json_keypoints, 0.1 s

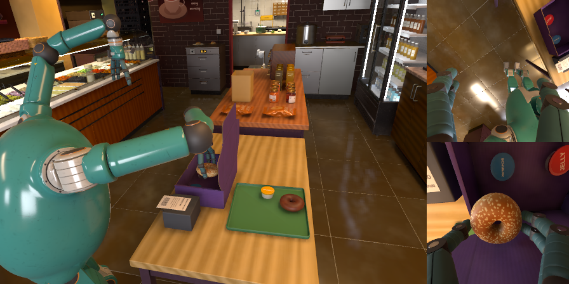R 516 -166 147, 12 -17 -98, 81 58 0, 78, tips 0 -50 145, 12 45 146, -12 44 146. L 395 283 467, 0 0 -100, 0 -100 0, 126, tips 0 75 145, 12 -74 147, -12 -74 147. Base. Camera -91 -983 751, 56 71 -43, 77 -63 -4
{"right": {"points": [501.4, -146.0, 264.0, 476.1, -194.6, 146.6, 555.6, -138.0, 146.6], "thumb": [0.0, -50.3, 145.5], "index": [11.5, 44.5, 146.3], "middle": [-11.5, 44.1, 146.2]}, "left": {"points": [394.4, 283.0, 586.6, 394.8, 210.0, 466.6, 394.9, 356.1, 466.7], "thumb": [0.0, 75.1, 145.4], "index": [11.5, -74.1, 146.5], "middle": [-11.5, -74.1, 146.5]}, "base": [0.0, 0.0, 0.000]}

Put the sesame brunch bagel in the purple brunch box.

{"right": {"points": [541.7, -116.2, 265.2, 520.8, -166.2, 148.0, 596.5, -108.6, 148.6], "thumb": [0.0, -48.6, 145.5], "index": [11.5, 42.0, 146.3], "middle": [-11.5, 43.5, 146.7]}, "left": {"points": [394.5, 283.2, 586.3, 394.8, 210.1, 466.3, 394.9, 356.2, 466.3]}, "base": [-0.1, 0.0, 0.000]}
